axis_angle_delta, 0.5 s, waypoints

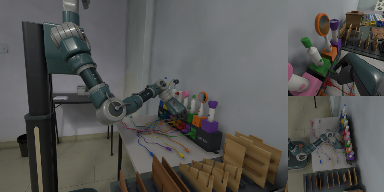R 631 -208 116, 57 18 -80, 11 -98 -14, 0, tips 18 35 125, 16 58 125, 7 44 66, -10 41 59, -22 41 54. Base. Camera 153 -820 355, 35 92 -17, 94 -34 6

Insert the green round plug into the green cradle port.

position: 0.3 0.0 0.0; rotation: 0.47 -0.84 -0.26 0.1; gripper: 0.0; thumb: 0.0 1.0 -0.3; index: 0.1 -0.9 -0.3; middle: 0.0 0.1 -0.2; ring: 0.0 0.1 -0.2; little: 0.0 0.0 -0.1
base: 0.0 0.0 0.0
